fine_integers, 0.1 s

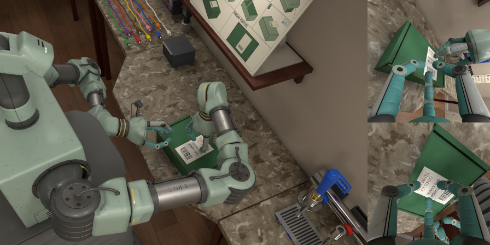R 516 -43 103, 0 4 -100, -100 -2 0, 41, tips 0 -28 147, 24 14 147, -25 14 146. L 425 34 116, 86 -34 -37, 35 -14 93, 19, tips 0 17 147, 15 -9 147, -15 -9 147. Base. Camera 18 -571 1075, 39 50 -77, 84 -55 7
51578,-4257,10315,-22228,21822,449,4053,0,-2813,14653,2441,1446,14652,-2461,1396,14627,42522,3413,11555,16901,11387,7749,1858,0,1747,14684,1457,-852,14690,-1516,-880,14684,0,0,0

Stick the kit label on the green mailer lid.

48585,-4410,10588,-22414,22016,78,4436,0,-3022,14650,2615,1546,14655,-2622,1487,14618,42518,3434,11539,16910,11385,7757,1870,0,1724,14713,1462,-867,14686,-1453,-870,14653,-1,-2,-3
